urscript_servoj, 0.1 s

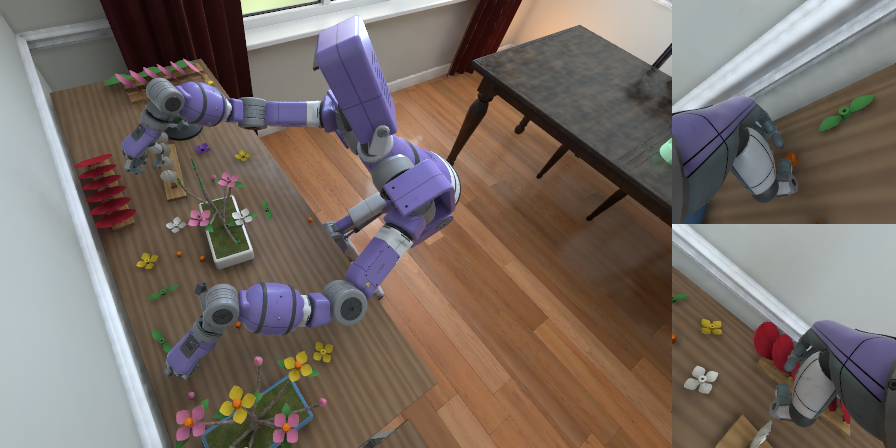R joints 113 32 -35 71 53 -87 5, 712 -234 157, 5 1 -100, 97 26 5, 9, tips 17 30 106, 17 65 108, 6 43 74, -10 40 66. L joints 100 28 -37 67 22 -79 40, 749 281 17, 8 4 -100, -92 -37 -9, 9, tips 17 -30 106, 18 -64 108, 6 -43 74, -10 -40 66. Torso joints 225. Base. Camera 594 556 923, -32 -46 -83, -90 43 11
servoj([1.9792, 0.5581, -0.6150, 1.2454, 0.9186, -1.5222, 0.0948]) # right
rq_move(230) # right
set_thumb([0.017, 0.030, 0.106]) # right
set_index([0.017, 0.065, 0.108]) # right
set_middle([0.006, 0.043, 0.074]) # right
set_ring([-0.010, 0.040, 0.066]) # right
servoj([1.7412, 0.4835, -0.6545, 1.1765, 0.3858, -1.3704, 0.6898]) # left
rq_move(231) # left
set_thumb([0.017, -0.030, 0.106]) # left
set_index([0.018, -0.064, 0.108]) # left
set_middle([0.006, -0.043, 0.074]) # left
set_ring([-0.010, -0.040, 0.066]) # left
set_torso([0.225])
set_base([0.000, 0.000, 0.0000])

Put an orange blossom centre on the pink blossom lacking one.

rq_move(231) # right
set_index([0.017, 0.064, 0.108]) # right
set_ring([-0.010, 0.040, 0.065]) # right
servoj([1.7187, 0.4782, -0.6571, 1.1664, 0.3728, -1.3418, 0.6995]) # left
rq_move(232) # left
set_index([0.017, -0.064, 0.107]) # left
set_middle([0.006, -0.043, 0.073]) # left
set_ring([-0.010, -0.040, 0.065]) # left
set_base([0.000, 0.000, 0.0001])
